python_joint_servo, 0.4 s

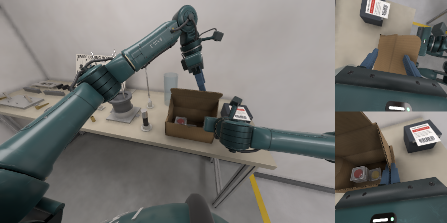R joints 83 37 -91 128 -154 91 91, 498 -99 110, 84 0 -55, 0 -100 0, 3. L joints 96 9 -62 61 -84 97 -34, 539 -23 250, 1 -42 -91, -100 1 -1, 69. Torso joints 245. Base. Head 13 37. Camera 114 19 427, 78 17 -60, 22 -98 0
right.servo_j([1.454, 0.641, -1.589, 2.226, -2.689, 1.580, 1.588])
right.gripper.move(0.003)
left.servo_j([1.674, 0.157, -1.088, 1.070, -1.470, 1.702, -0.602])
left.gripper.move(0.069)
torso.move(0.245)
base.move(0.000, 0.000, 0.000)
head.move(0.219, 0.649)

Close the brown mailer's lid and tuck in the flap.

right.servo_j([1.455, 0.643, -1.584, 2.226, -2.682, 1.577, 1.588])
right.gripper.move(0.005)
left.servo_j([1.574, 0.233, -1.111, 1.268, -1.494, 1.637, -0.520])
left.gripper.move(0.070)
head.move(0.217, 0.649)
